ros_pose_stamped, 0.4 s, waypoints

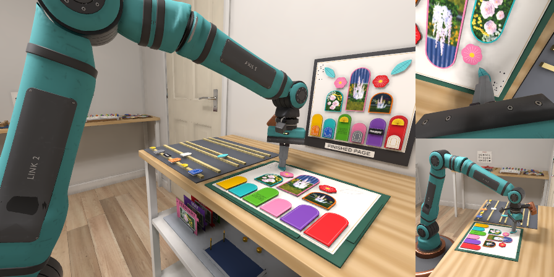R 554 -516 22, 0 0 -100, 3 100 0, 0. Base. Camera -111 -457 249, 93 29 -23, 30 -95 1
pose: {position: {x: 0.5543, y: -0.5160, z: 0.0216}, orientation: {x: 0.017, y: 1.000, z: 0.001, w: 0.001}}
gripper: {position: 0.0000}
base: {forward: 0.0000, left: 0.0000, turn_left: 0.000}

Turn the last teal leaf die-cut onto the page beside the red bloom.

pose: {position: {x: 0.5828, y: -0.3670, z: 0.0561}, orientation: {x: 0.137, y: 0.991, z: 0.000, w: -0.002}}
gripper: {position: 0.0380}
base: {forward: 0.0000, left: -0.0003, turn_left: 0.000}
